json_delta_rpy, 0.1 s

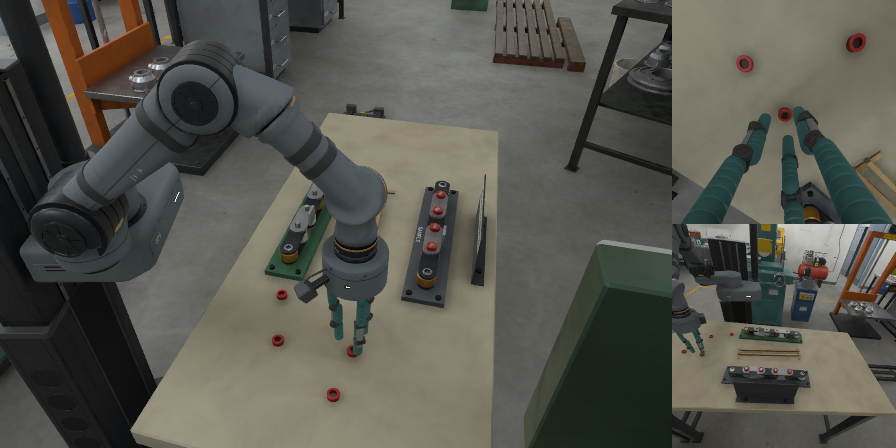R 512 -161 901, 0 0 -100, -97 25 0, 36. Base. Camera 488 -710 1581, -1 78 -62, 100 0 -1

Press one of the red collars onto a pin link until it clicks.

{"arm": {"position": {"x": 0.0, "y": 0.3, "z": -4.5}}}
